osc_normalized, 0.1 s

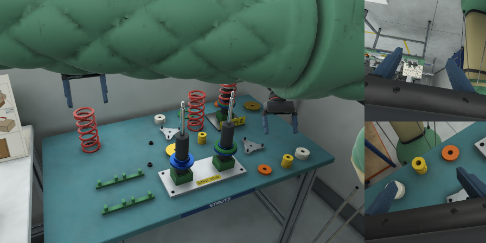R 576 -61 118, -68 19 -71, 26 97 0, 108. L 542 643 388, -71 0 -70, 0 -100 0, 80. Camera -136 605 744, 79 -27 -55, -31 -95 2

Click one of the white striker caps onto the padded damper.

[-0.039, -0.133, -0.017, 0.000, 0.000, 0.000, -0.97, 0.000, 0.000, 0.000, 0.000, 0.000, 0.000, -0.45]
